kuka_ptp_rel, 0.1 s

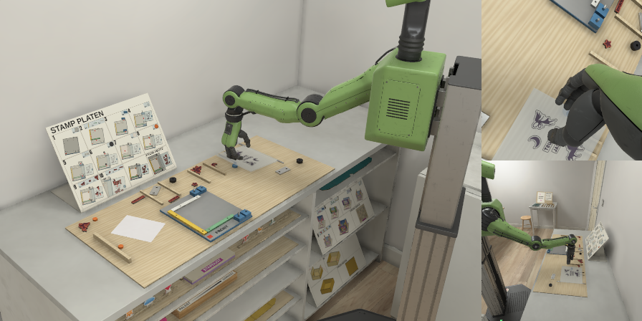R joints 49 -1 46 -96 -67, 603 -181 88, -24 -55 -80, 30 75 -59, 40, tips 15 19 125, 24 74 125, 6 75 125, -10 40 66. Torso joints 764. Base. Camera -118 1497 1067, 35 -80 -49, -91 -41 2

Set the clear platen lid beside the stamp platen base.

PTP_REL {A1 0.08, A2 -0.14, A3 -0.19, A4 0.13, A5 -0.49}
